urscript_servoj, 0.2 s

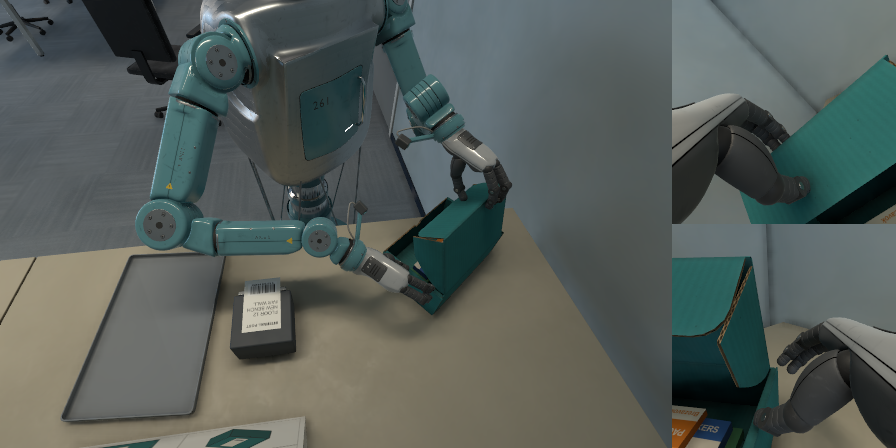R joints 30 48 -47 112 8 -32 94, 534 -145 887, 32 66 -68, 95 -22 23, 57, tips 15 11 124, 21 82 126, 4 83 125. L joints 44 4 -47 116 -15 -96 44, 530 24 1001, 40 0 -92, -92 0 -40, 42, tips 15 -19 124, 21 -76 126, 4 -76 125. Torso joints 299. Base. Camera 645 -483 1464, -45 43 -78, 69 72 0
servoj([0.5201, 0.8365, -0.8236, 1.9524, 0.1406, -0.5570, 1.6402]) # right
rq_move(105) # right
set_thumb([0.015, 0.011, 0.124]) # right
set_index([0.021, 0.082, 0.126]) # right
set_middle([0.004, 0.083, 0.125]) # right
servoj([0.7646, 0.0621, -0.8209, 2.0203, -0.2646, -1.6753, 0.7616]) # left
rq_move(144) # left
set_thumb([0.015, -0.019, 0.124]) # left
set_index([0.021, -0.076, 0.126]) # left
set_middle([0.004, -0.076, 0.125]) # left
set_torso([0.299])
set_base([0.000, 0.000, 0.0000])

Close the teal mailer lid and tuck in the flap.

servoj([0.5061, 0.8211, -0.8224, 1.9401, 0.1138, -0.5549, 1.6387]) # right
rq_move(82) # right
set_thumb([0.008, 0.002, 0.123]) # right
servoj([0.6497, 0.1201, -0.9038, 2.0938, -0.3856, -1.6112, 0.8309]) # left
rq_move(139) # left
set_thumb([0.016, -0.017, 0.125]) # left
set_base([0.000, 0.000, -0.0002])
